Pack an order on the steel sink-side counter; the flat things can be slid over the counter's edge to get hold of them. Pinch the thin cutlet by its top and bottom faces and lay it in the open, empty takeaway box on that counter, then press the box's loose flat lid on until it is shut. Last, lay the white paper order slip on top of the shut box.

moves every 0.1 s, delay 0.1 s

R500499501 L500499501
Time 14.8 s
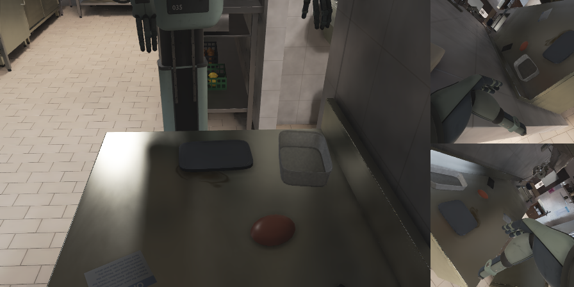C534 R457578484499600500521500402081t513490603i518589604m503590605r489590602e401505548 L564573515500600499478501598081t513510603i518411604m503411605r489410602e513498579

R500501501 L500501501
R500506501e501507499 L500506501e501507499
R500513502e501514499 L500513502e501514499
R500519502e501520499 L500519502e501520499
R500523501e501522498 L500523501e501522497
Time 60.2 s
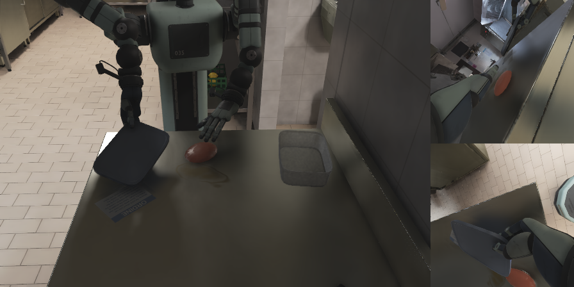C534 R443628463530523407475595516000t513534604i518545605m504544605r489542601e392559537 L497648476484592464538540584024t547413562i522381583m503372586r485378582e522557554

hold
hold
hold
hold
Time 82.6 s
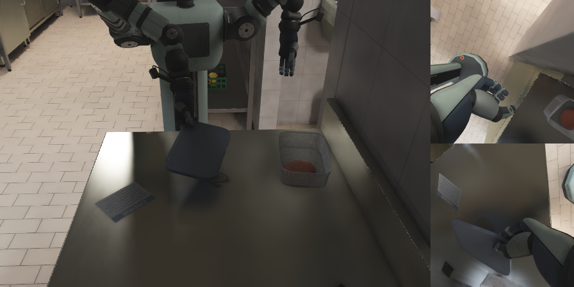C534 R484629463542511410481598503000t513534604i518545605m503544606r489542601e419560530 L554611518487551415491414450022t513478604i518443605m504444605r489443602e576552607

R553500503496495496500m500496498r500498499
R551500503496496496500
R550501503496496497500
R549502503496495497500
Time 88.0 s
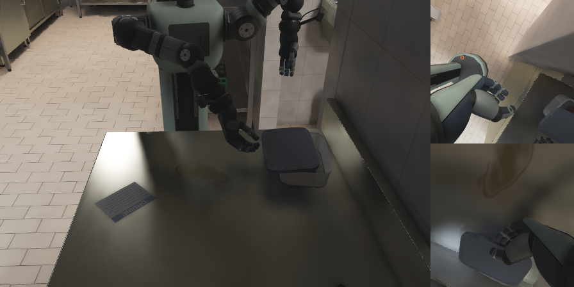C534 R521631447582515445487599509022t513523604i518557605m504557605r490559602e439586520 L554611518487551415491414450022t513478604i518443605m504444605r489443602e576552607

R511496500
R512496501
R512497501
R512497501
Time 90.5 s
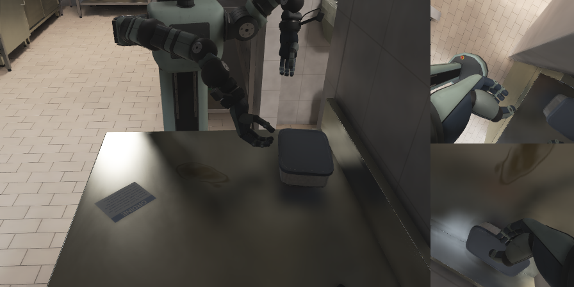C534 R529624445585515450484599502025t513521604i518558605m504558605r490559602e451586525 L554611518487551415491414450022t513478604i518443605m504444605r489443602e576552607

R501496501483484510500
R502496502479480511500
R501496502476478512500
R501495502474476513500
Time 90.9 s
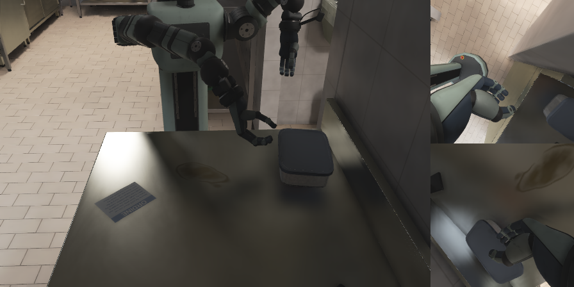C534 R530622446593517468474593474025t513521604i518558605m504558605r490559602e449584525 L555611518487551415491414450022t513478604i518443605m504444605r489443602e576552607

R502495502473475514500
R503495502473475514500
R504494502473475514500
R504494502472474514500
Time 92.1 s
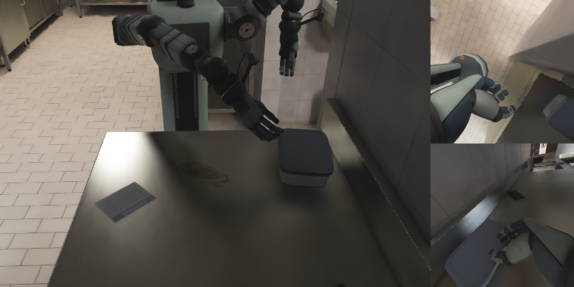C534 R534619448579559515505519402025t513521604i518558605m504558605r490559602e452585526 L554611518487551415491414450022t513478604i518443605m504444605r489443602e576552607

Rt513506500i500509501m500504501r500501500
Rt533520494i502530498m500520503r499510502
Rt542536482i503546488m500548497r498533499
Rt532548468i504550477m500559485r497547491
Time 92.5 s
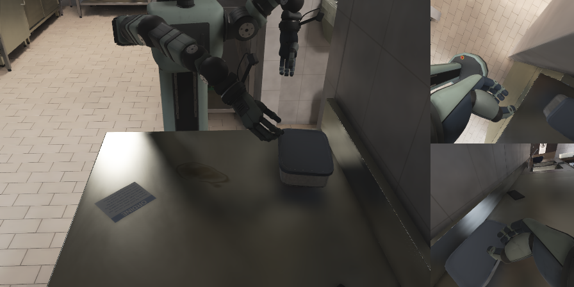C534 R534619448579559515505519402028t526526604i518569606m503564607r490561603e452585526 L554611518487551415491414450022t513478604i518443605m504444605r489443602e576552607

Rt504551462i503530482m500548480r496551478
Rt489536473i502515489m500522486
Rt489518486i501507493m500508493
Rt494506495m500504495
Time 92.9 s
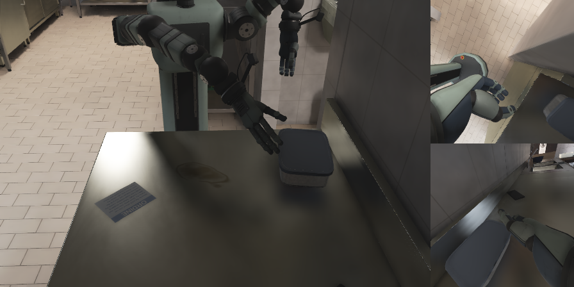C534 R534619448579559515505519402026t554581567i522615586m503624591r485617587e452585526 L554611518487551415491414450022t513478604i518443605m504444605r489443602e576552607

R499501502498499501500t498502498i500503496m500505495
R501506503490493505500
R504511505481487510500
R506514506476484513500t499500501m500500499
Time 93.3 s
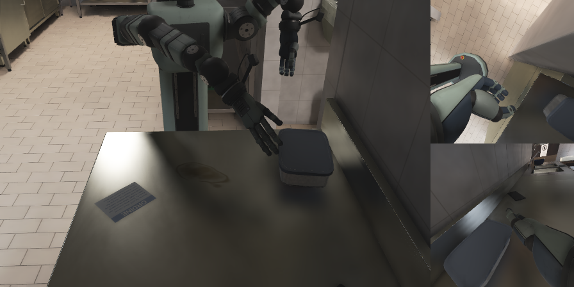C534 R535620449577562515508514401025t547587562i522620581m503629586r485621582e453585526 L554611518487551415491414450022t513478604i518443605m504444605r489443602e576552607

R506515507475484514500t500500501m500499500
R505515507476484514500
R505514508476483514500
R506515507476483514500m500501500
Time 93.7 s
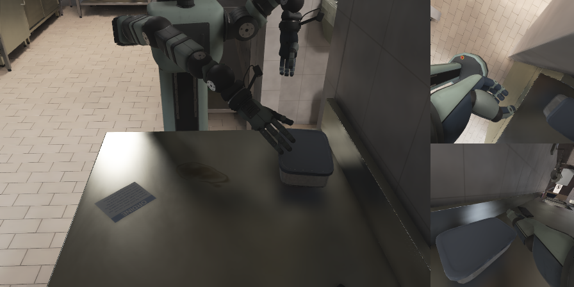C534 R537627450559580506531484406024t547587563i522620581m503628586r485621582e456586527 L554611518487551415491414450022t513478604i518443605m504444605r489443602e576552607

R506515507475484513500
R506516508475483513500
R505516508477484513500m501500500
R506518508482488511500m500499500e507511501
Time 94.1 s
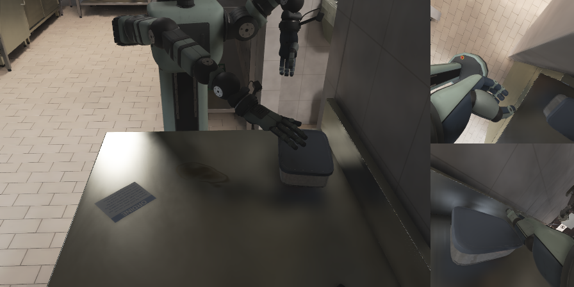C534 R539634452542590488558463427025t547587563i522620581m503629585r485621582e460587530 L554611518487551415491414450022t513478604i518443605m504444605r489443602e576552607

R507519508487491507500e504513500
R504517505493495504500e501514499
R501515503m500499500
R498511501m500499500
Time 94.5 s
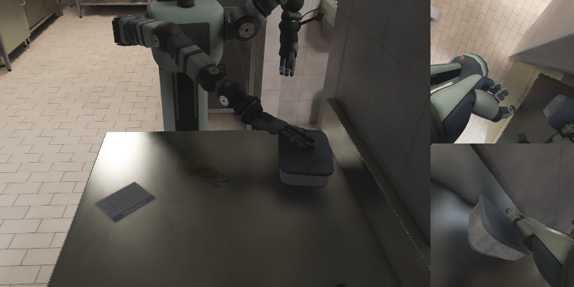C534 R542642454533591475572459444023t547587563i522620581m503627589r485621582e462591530 L554611518487551415491414450022t513478604i518443605m504444605r489443602e576552606

R498509501m500503496
R498509502
R498511502m500502497
R498512502i500499501e497510497
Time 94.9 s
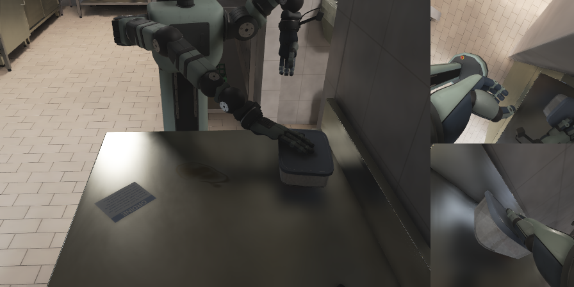C534 R542646454534590474572457445025t547587563i522620581m504629586r485622582e462594530 L554611518487551415491414450022t513478604i518443605m504444605r489443602e576552606

R498514502i500499501m500497502e497512496
R498516502m500499500
R498519502m500497502
R498521502i500499502m500499500r501498503
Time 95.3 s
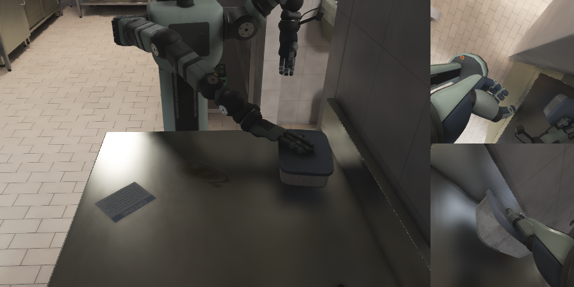C534 R543647454536589473571455445025t547588562i523621579m504630584r485623580e461596529 L554611519487551415491414450022t513478604i518443605m504444605r489443602e576552606

R498524503m500496502
Rm499498500
Rt500499502i500498503r500498502
Ri500497504m499496502
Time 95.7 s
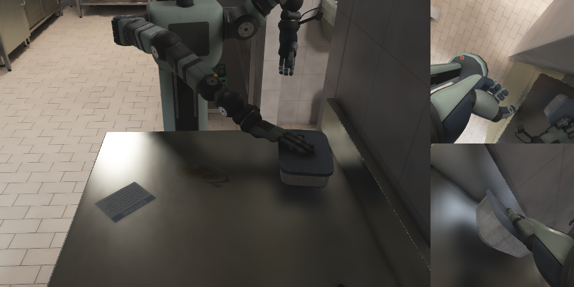C534 R543647454536589473571455445025t546588561i523622579m504630583r485624580e461598528 L554611519487551415491414450022t513478604i518443605m504444605r489443602e576552606

Rt500498503m499498502
R498520502t501498503i500496505m500498502r500496504
R498503502m500498503r500495505
R498484502
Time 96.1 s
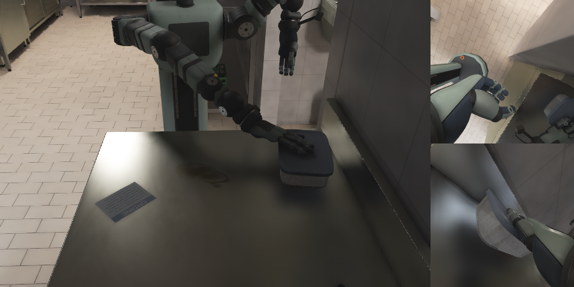C534 R543647454536590474571455445025t546588561i523622579m504630582r485624579e461598528 L554611519487551415491414450022t513478604i518443605m504444605r489443602e576552606

R498475501t501498502m500498504
R494472501500501500500t499500500m500500502r500498503
R477484498500504500500t499501499i500501498r500501500e486475497
R459497493500507501500i500502497r500502498e477473493
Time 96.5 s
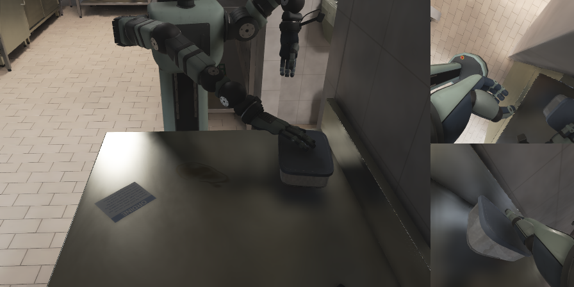C534 R542640453533591475572458444025t547586564i523619584m504628585r485619584e460589529 L555611518487551415491414450022t513478604i518443605m504444605r489443602e576552606

R449505489501508501500t500501499r500502498e474476492
R448506487501508501500
R449506487501509500500
R450506489501509501500t501500500
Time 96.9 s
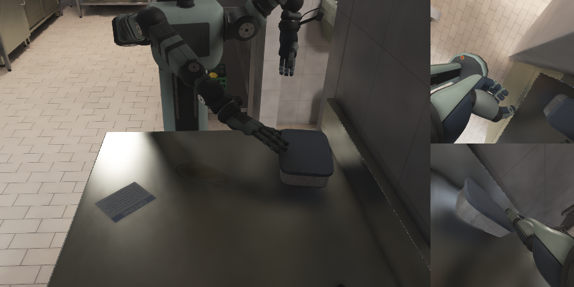C534 R523640449530591473566460436025t547587563i523620581m504629586r485622582e450578527 L554611518487551415491414450022t513478604i518443605m504444605r489443602e576552607

R449506489501508501500
R449506488501508501500
R448506487501509501500
R449506488501509501500t499501500
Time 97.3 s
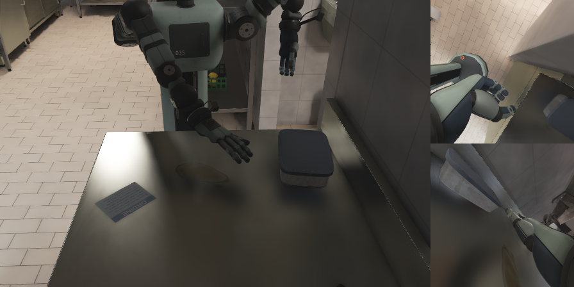C534 R502643444525592470558461428025t548587563i523621581m504629586r485622582e440573526 L554611518487551415491414450022t513478604i518443605m504444605r489443602e576552607

R449506488501508501500
R449506488501508501500
R449505487500508500500
R449506488500509500500
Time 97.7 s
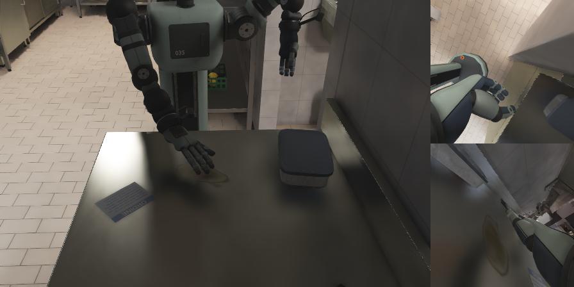C534 R481646439520593469549463421025t547587562i523621581m504629586r485622582e431570524 L554611518487551415491414450022t513478604i518443605m504444605r489443602e576552607

R449506488501509501500
R449506488501508501500
R450506488501508501500
R452508489501508501500
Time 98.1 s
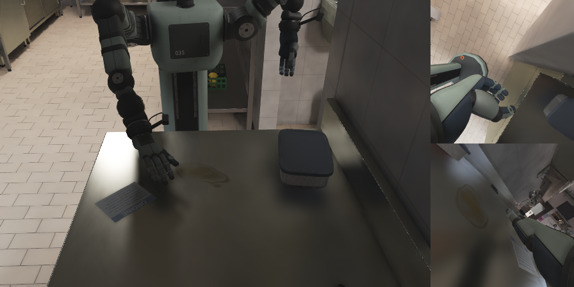C534 R460649434516593467539464415025t547587562i523621581m504629586r485622582e421571523 L554611518487551415491414450022t513478604i518443605m504444605r489443602e576552607

R459510490
R465511492500503500500
R479507496500502500500
R492502499
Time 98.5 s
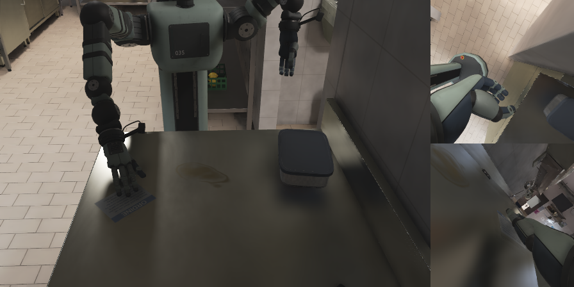C534 R442653430513594467532465412025t547587562i523621581m504629586r485622582e414574522 L554611518487551415491414450022t513478604i518443605m504444605r489443602e576552607

hold
hold
hold
hold
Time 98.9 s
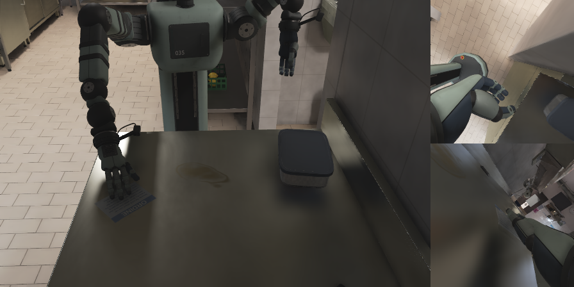C534 R440654429512594467532465412025t547587562i523621581m504629586r485622582e413575521 L554611518487551415491414450022t513478604i518443605m504444605r489443602e576552607

R501499500
R502499500
hold
hold
R500499501
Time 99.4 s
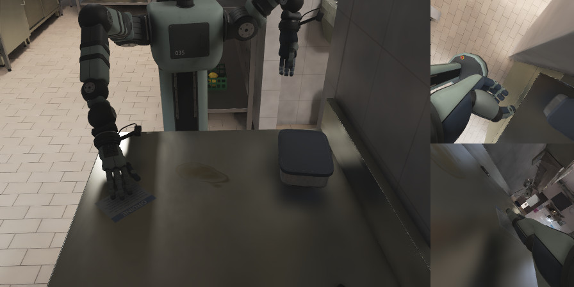C534 R440654429512594467532465412025t547587562i523621581m504629586r485622582e413575521 L554611518487551415491414450022t513478604i518443605m504444605r489443602e576552607

hold
R500502502
R501507504499500500500
R502512505
R502512504
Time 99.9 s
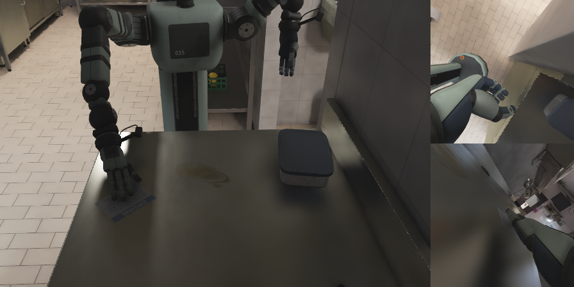C534 R441656430512593467532464412025t547587562i523621581m504629586r485622582e414576521 L554611518487551415491414450022t513478604i518443605m504444605r489443602e576552607

R500509503
R497505505
R494503510
R490502516i500499502
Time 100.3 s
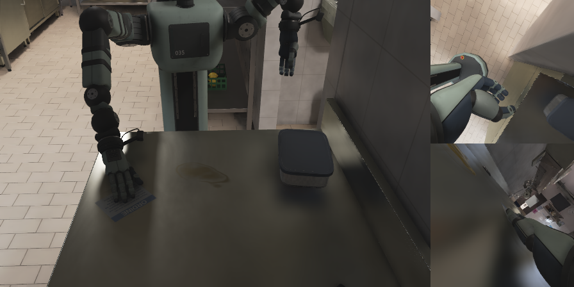C534 R441658431512593466532463412026t547587562i523622580m503631583r485623580e414577520 L554611518487551415491414450022t513478604i518443605m504444605r489443602e576552607

R486502523m500497503r500498502
R482502529
R479502533i500499501m501497504r500497502
R479502535501500500500
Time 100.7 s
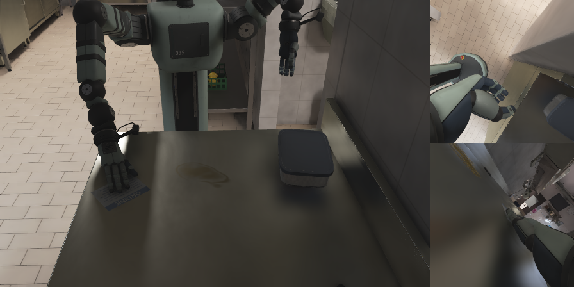C534 R436658441513593465532463413026t547587562i523622580m503630584r485623581e410572523 L554611518487551415491414450022t513478604i518443605m504444605r489443602e576552607

R479502536m501497504r500498503
R479503536i499500500r500498503
R478503535i499500499
R478503535i499500499
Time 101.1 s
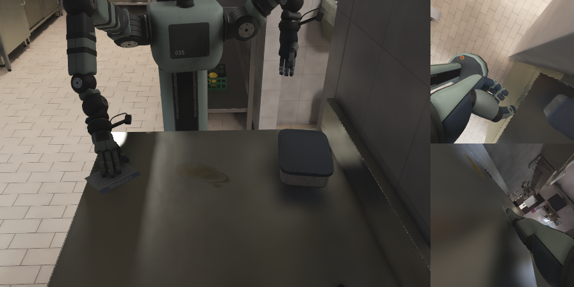C534 R428658455513593465532462413025t547587562i523621581m504630585r485622582e402566528 L554611518487551415491414450022t513478604i518443605m504444605r489443602e576552606

R479503534i499500498
R482503531i499500498m500497503
R485503525i499500498
R488503519i499500497
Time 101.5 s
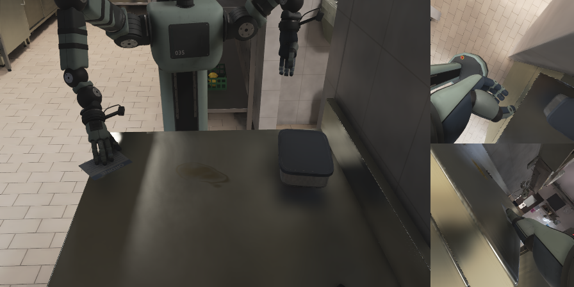C534 R421658467513593465532462413025t547587562i523621581m504629585r485622582e395562533 L554611518487551415491414450022t513478604i518443605m504444605r489443602e576552606

R492503513i500501496
Ri500502495m500497504
Ri500500499m500496504
R498502502i500501500
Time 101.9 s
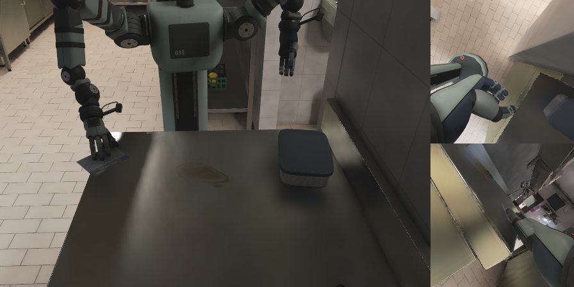C534 R419658471513593465532463413026t547587562i522622577m504630584r485622581e392562535 L554611518487551415491414450022t513478604i518443605m504444605r489443602e576552606

Rm499496504r500497504
Ri500500501m499496505
Ri500498503m499495505
Ri500498503
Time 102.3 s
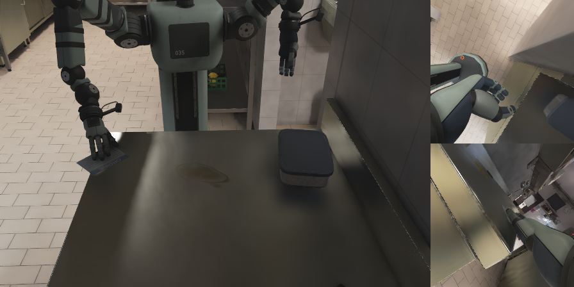C534 R419658471513593465532463413026t547587562i522622578m504630585r485622581e391562535 L554611518487551415491414450022t513478604i518443605m504444605r489443602e576552606

Rm499495505r500496504
Rm499495506
R499500502
R498491502r500497503
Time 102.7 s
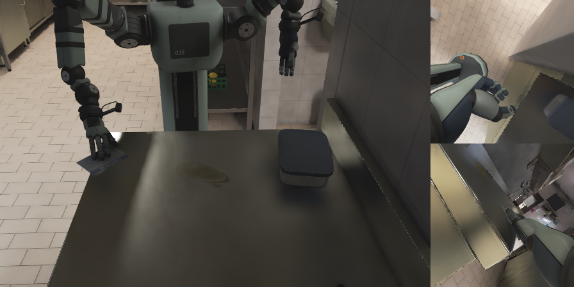C534 R419658471513593465532463413025t547587562i522621581m504629585r485622582e391562536 L554611518487551415491414450022t513478604i518443605m504444605r489443602e576552606

R498481501503501498500m499496505
R496475498506503493500m499498502r500500499
R494475495510505487500m500503497r500502498
R492477493512507482500r500503497
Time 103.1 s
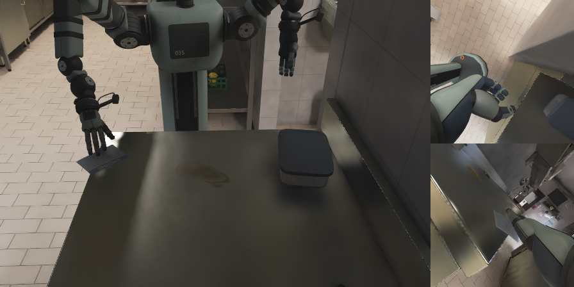C534 R418651471518594470527466410023t547587562i522621581m503625590r485619584e392556540 L554611518487551415491414450022t513478604i518443605m504444605r489443602e576552606

R491479492514509478500m501503496
R490480491517510475500m501502497
R490480491518510473500m500501498
R490480492519510472500
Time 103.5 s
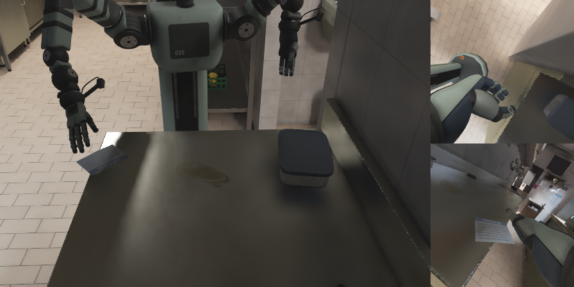C534 R415642467546588486506481402025t547587562i522621581m504629586r485622582e386555545 L554611518487551415491414450022t513478604i518443605m504444605r489443602e576552606

R490481492519511471500
R490481492519511471500
R491484493517510475500
R495491496510506485500
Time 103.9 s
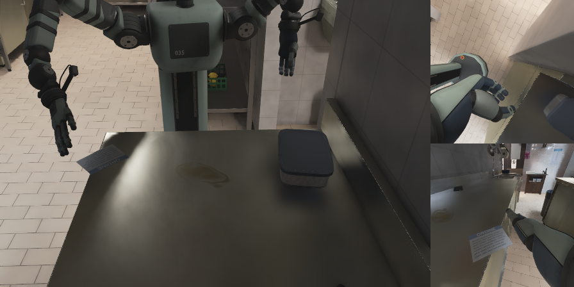C534 R412634464577564497488510401025t547587562i522621581m503629585r485622582e376561548 L554611518487551415491414450022t513478604i518443605m504444605r489443602e576552606

R499497500
hold
hold
hold
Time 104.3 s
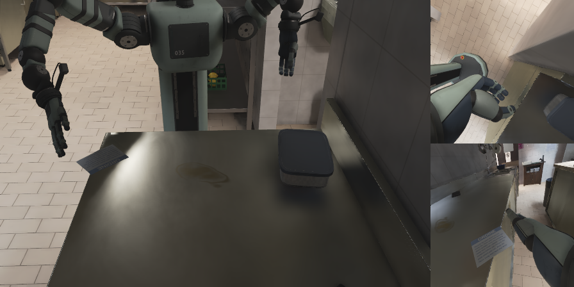C534 R411632463582557498486517402025t547587562i522621581m503629585r485622582e373564548 L554611518487551415491414450022t513478604i518443605m504444605r489443602e576552606

hold
Rt504497502i499498503m500497503
Rt517480513i496490511m499475517r500489510
Rt516455528i493481516m500432515r502451519
Rt495432538i492474518m501415483r505419498
Rt457421531m502436463r506427468
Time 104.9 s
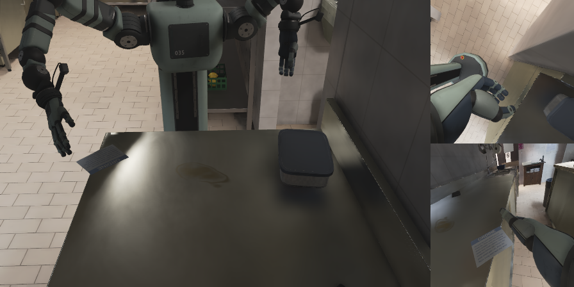C534 R411632463582557498486516402023t561571573i518612590m503602602r485607594e373564548 L554611518487551415491414450022t513478604i518443605m504444605r489443602e576552606

Rt455442516i497486507m502472465r507459456
Rm501494485r504490471
Rt487485497m500498494r500498489
Rt492493498m500499496r500500496
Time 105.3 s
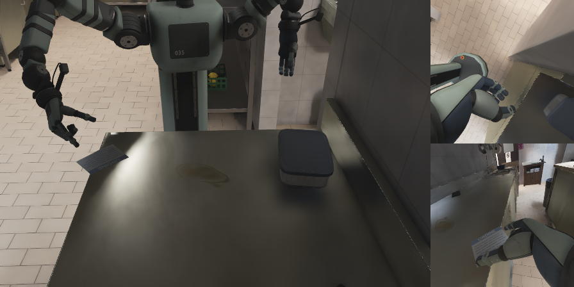C534 R411632463582557498486516402055t522496605i513591603m505537567r492534559e373564548 L554611518487551415491414450022t513478604i518443605m504444605r489443602e576552606

Rt494496499m500500497
hold
Rt498500500
Rt499501500i500495501
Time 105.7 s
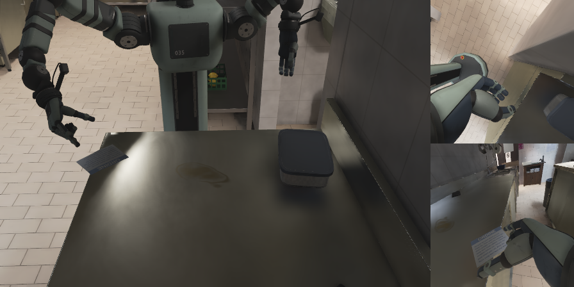C534 R411632463582557498486516402061t513489603i513589603m505537563r492534555e373564548 L554611518487551415491414450022t513478604i518443605m504444605r489443602e576552606

R497501499507503496500t499504501i500490502
R493505496516507492500t500507501i500488501
R489507493521510489500t500510501i500488501
R489508493523511488500t500511500i500489500
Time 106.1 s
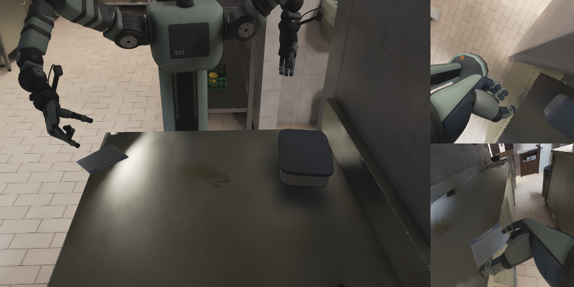C534 R409633462586551500481532407051t513494604i513578605m505537563r492534555e372565547 L554611518487551415491414450022t513478604i518443605m504444605r489443602e576552606

R489507494523511487500t500511500i500489500
R489507494523510487500t500511500i500489500
R489507494523510488500t500511500i500495500
R489508495523511488500t500511500i500495500
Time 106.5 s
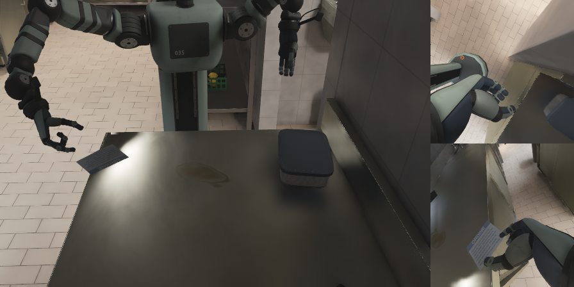C534 R405636459594534501478564427031t513507604i513565605m505537563r492534555e370572544 L554611518487551415491414450022t513478604i518443605m504444605r489443602e576552606

R490508495523511488500t500499500i500498500
R490508495523511488500t500506499i501489498m500500498r500500499
R490507495523510488500t500499500i500498500m500500499r500500501
R490507495522510488500t500504500r500500501
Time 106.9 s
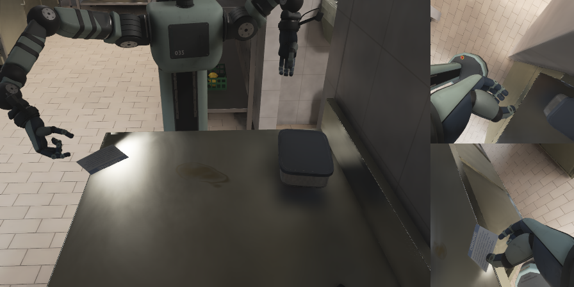C534 R401639456598517494482588456021t513514604i513558605m505537562r492534555e369581540 L554611518487551415491414450022t513478604i518443605m504444605r489443602e576552606

R492509496522510489500t500504500i500498500r500500501
R496512497521510489500t501515498i502486497m500500499r500500498
R501516499519509490500t500501500i500501500m500500501r500500499
R506519500517508491500t500499501i499505501
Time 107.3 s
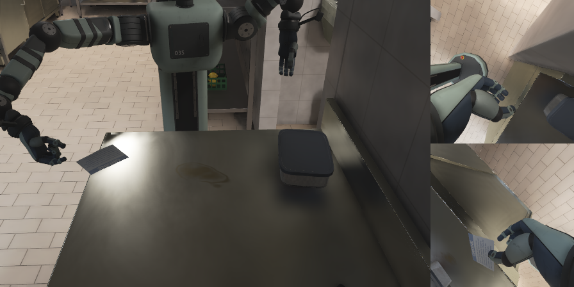C534 R398644453598504483494599487010t513522604i514552604m505536561r492534555e369592536 L554611518487551415491414450022t513478604i518443605m504444605r489443602e576552606

R506514500511506494500t499495501r500500501
R504506501
hold
R501498502500500500500
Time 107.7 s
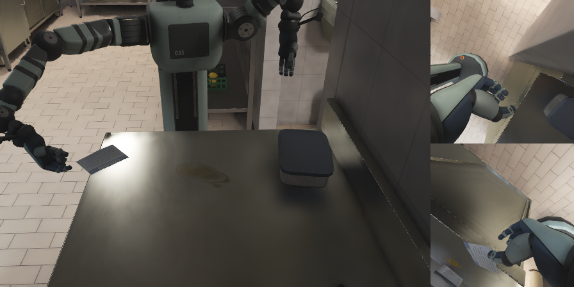C534 R399649453597499477501600501017t513518605i513560605m505537563r492534555e370599535 L554611518487551415491414450022t513478604i518443605m504444605r489443602e576552606

hold
hold
R505499500
R511498499500500501500
